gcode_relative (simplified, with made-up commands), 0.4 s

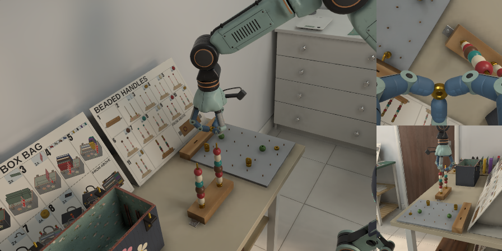R 533 91 996, 0 -1 -100, 17 99 -1, 14, tips 0 -15 132, 13 8 132, -13 7 132. Base. Camera 231 906 1610, 35 -75 -56, -93 -36 -10

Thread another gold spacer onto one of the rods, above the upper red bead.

G91 G1 X-1.7 Y90.7 Z20.9 A0.0 B0.0 C0.0 S0.5
